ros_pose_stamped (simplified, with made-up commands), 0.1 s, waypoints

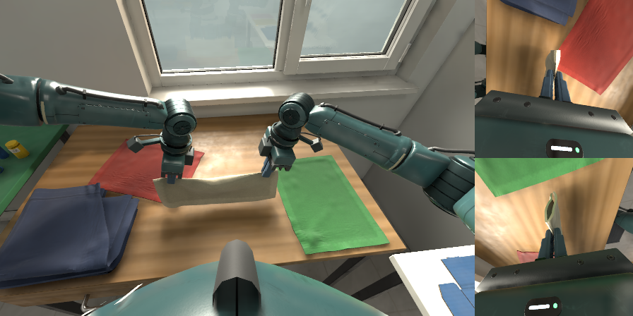R 488 -82 905, 3 21 -98, -99 -11 -5, 4. L 463 179 908, 2 30 -96, 99 11 5, 5. Base. Head 0 46. Camera 110 0 1348, 70 0 -72, 0 -100 0
right_pose: {position: {x: 0.4880, y: -0.0822, z: 0.9046}, orientation: {x: -0.741, y: 0.663, z: 0.058, w: 0.086}}
right_gripper: {position: 0.0039}
left_pose: {position: {x: 0.4633, y: 0.1790, z: 0.9084}, orientation: {x: -0.658, y: -0.738, z: -0.117, w: 0.093}}
left_gripper: {position: 0.0054}
base: {forward: 0.0000, left: 0.0000, turn_left: 0.000}
head: {pan: -0.001, tilt: 0.799}

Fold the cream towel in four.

right_pose: {position: {x: 0.4871, y: -0.0824, z: 0.9051}, orientation: {x: -0.740, y: 0.665, z: 0.059, w: 0.086}}
right_gripper: {position: 0.0008}
left_pose: {position: {x: 0.4641, y: 0.1789, z: 0.9083}, orientation: {x: -0.662, y: -0.734, z: -0.118, w: 0.092}}
left_gripper: {position: 0.0069}
base: {forward: -0.0003, left: 0.0000, turn_left: 0.000}
head: {pan: -0.001, tilt: 0.789}
